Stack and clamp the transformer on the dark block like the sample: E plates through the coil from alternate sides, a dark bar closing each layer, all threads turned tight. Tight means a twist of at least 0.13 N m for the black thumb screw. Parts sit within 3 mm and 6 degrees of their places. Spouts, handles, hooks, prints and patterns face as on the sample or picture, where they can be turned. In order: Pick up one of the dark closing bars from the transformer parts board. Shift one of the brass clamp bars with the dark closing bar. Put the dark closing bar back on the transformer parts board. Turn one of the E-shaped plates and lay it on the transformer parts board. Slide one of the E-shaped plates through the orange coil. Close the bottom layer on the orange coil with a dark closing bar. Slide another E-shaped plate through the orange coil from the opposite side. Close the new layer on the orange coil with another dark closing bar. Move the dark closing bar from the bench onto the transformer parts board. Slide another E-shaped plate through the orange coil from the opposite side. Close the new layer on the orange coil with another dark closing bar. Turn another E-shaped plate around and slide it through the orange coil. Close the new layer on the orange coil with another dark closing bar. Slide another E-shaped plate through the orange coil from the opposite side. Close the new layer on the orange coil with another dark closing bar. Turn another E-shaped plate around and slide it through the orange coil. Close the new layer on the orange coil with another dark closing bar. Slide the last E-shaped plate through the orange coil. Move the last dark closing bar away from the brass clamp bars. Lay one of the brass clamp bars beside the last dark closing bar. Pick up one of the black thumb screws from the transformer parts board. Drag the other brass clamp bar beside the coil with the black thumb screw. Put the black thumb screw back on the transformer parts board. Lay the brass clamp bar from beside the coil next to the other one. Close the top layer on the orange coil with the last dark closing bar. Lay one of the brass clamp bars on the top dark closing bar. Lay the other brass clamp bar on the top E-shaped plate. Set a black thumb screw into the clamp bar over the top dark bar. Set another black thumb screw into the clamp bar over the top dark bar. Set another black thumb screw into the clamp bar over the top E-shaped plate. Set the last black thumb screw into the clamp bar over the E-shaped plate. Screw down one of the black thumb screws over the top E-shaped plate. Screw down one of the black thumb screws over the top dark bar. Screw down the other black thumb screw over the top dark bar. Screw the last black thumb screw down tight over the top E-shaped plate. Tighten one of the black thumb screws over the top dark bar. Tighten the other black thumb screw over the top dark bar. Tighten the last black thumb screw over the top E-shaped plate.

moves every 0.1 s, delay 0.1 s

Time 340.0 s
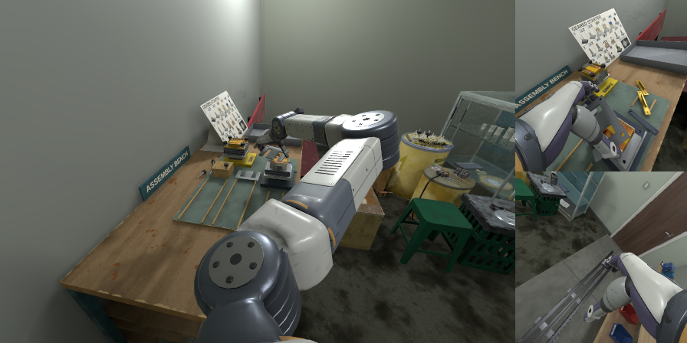C531 R642569246500600500599500512096t515488623i521606624m504606625r487607622l472604602e595547166 L518597457520591536574510434096t517522618i521388621m503403623r486407622l472390598e554540347 E583531

L515500523502476498500e487557515
L514501524502475499500e472536523
L511502524502482499500
L509502524502491499500
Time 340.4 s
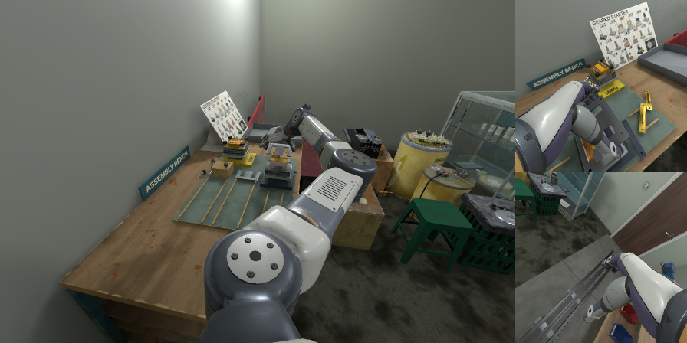C531 R642569246500600500599500512096t515488623i521606624m504606625r487607622l472604602e595547166 L523597467508590543592510462096t517522618i521388621m503403623r486407622l472390598e550563352 E583531

L507502523501497499500
L505505515501499499500
L502508507502500499500
L503509502
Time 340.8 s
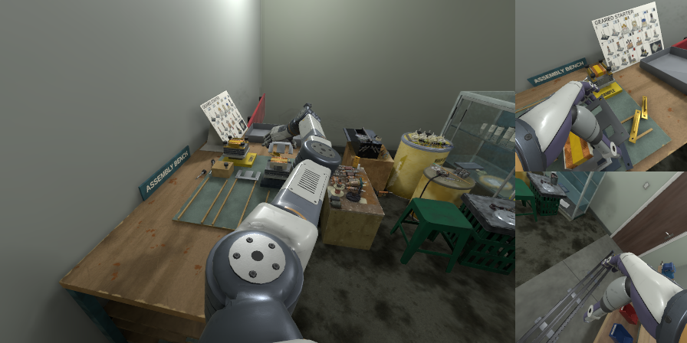C531 R642568246500600500599500512096t515488623i521606624m504606625r487607622l472604602e595547166 L525599475506589545594511467096t517522618i521388621m503403623r486407622l472390598e534562362 E583531

L502511500501501499500
L502512500
L500513500
L499511499499500500500
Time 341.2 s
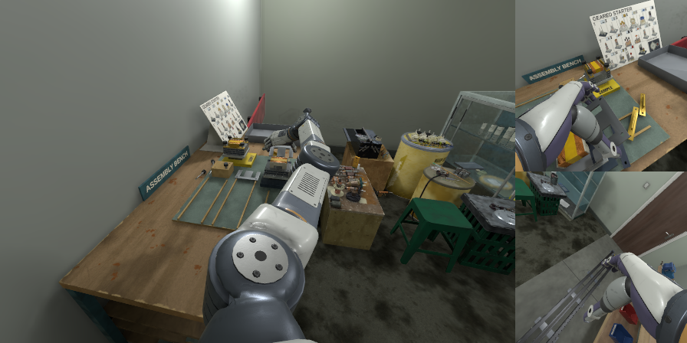C531 R642569246500600500599500512096t515488623i521606624m504606625r487607622l472604602e595547166 L526604475507589546594510467096t517522618i521388621m503403623r486407622l472390598e533565362 E583531

L499509497
L500505497499500500500
L501502498499500500500
hold
